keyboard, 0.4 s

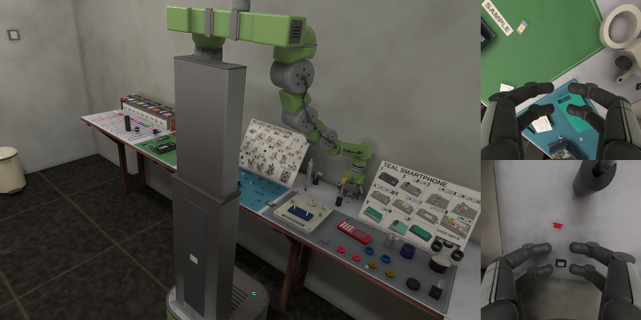R 607 798 1265, -1 100 0, -87 0 49, 23, tips 18 -20 131, 18 20 131, -18 20 131, -18 -20 131. L -163 707 1677, 0 100 0, 97 0 25, 18, tips 19 17 131, 18 -17 130, -18 -17 130, -18 17 131. Base. Camera 807, 3 45 89, 100 -7 0

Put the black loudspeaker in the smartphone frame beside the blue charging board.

R> d1 f8 w1
